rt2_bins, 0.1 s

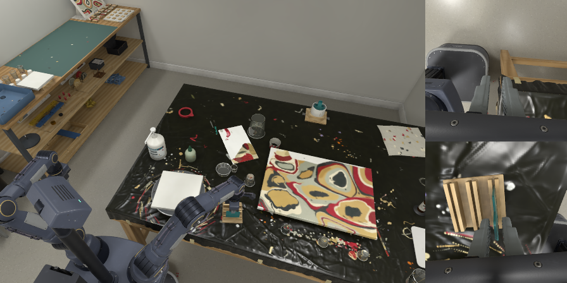R 438 -484 118, 0 0 -100, -98 -22 0, 16. L 290 362 222, 0 0 -100, 100 -3 0, 16. Base. Camera -299 -582 1441, 65 18 -74, 26 -96 -1

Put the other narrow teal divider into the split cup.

0 128 128 128 128 128 128 219 128 128 128 128 128 128 219 128 128 128
